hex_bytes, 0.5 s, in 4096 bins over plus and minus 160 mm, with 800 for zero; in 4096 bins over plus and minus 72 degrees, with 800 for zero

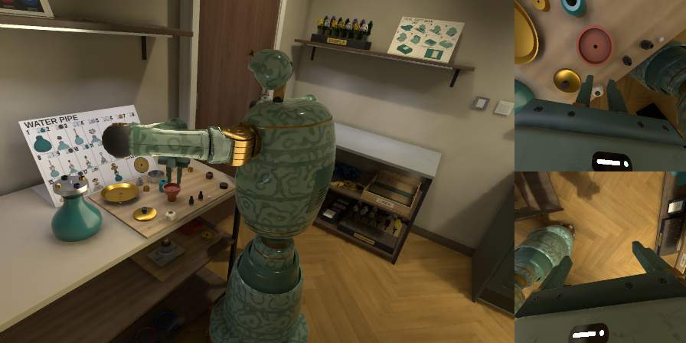R 327 541 1560, 0 100 0, 54 0 84, 110. L -252 584 1017, -1 100 0, 100 1 -2, 26. Base. Camera 716, 6 44 89, 99 -13 0

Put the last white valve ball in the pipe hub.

800800800800800800000B57C659F780080B993C31800800800
